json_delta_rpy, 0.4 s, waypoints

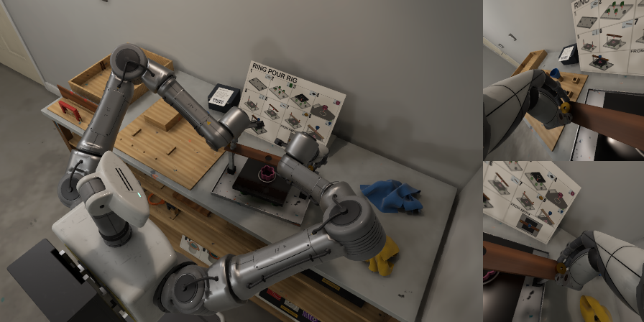R 665 -195 1041, -1 -1 -100, 100 -6 -1, 22, tips 15 31 134, 26 70 135, 7 69 135, -11 43 71. L 583 94 1043, 0 -1 -100, -50 -86 1, 23, tips 15 -30 134, 26 -69 135, 7 -70 135, -10 -43 71. Base. Camera -76 -501 2002, 49 41 -77, 63 -77 0

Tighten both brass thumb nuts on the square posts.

{"right": {"position": {"x": 0.8, "y": -0.4, "z": 0.9}, "rotation": {"roll": 0.8, "pitch": -0.7, "yaw": 0.8}, "grip": 0.00, "thumb": {"thumb_x": 2.0, "thumb_y": 22.1, "thumb_z": -7.8}, "index": {"index_x": -1.7, "index_y": -11.4, "index_z": -3.7}, "middle": {"middle_x": -1.3, "middle_y": -9.8, "middle_z": -4.0}, "ring": {"ring_x": 0.0, "ring_y": 0.1, "ring_z": -2.8}}, "left": {"position": {"x": -0.5, "y": -0.9, "z": -0.1}, "rotation": {"roll": 0.7, "pitch": 0.4, "yaw": 1.1}, "grip": 0.03, "thumb": {"thumb_x": 2.3, "thumb_y": -21.7, "thumb_z": -7.1}, "index": {"index_x": -1.9, "index_y": 10.1, "index_z": -3.1}, "middle": {"middle_x": 0.0, "middle_y": 10.9, "middle_z": -3.9}, "ring": {"ring_x": 0.0, "ring_y": 0.0, "ring_z": -2.9}}, "base": {"forward": 0.1, "left": -0.1, "turn_left": 0.0}}
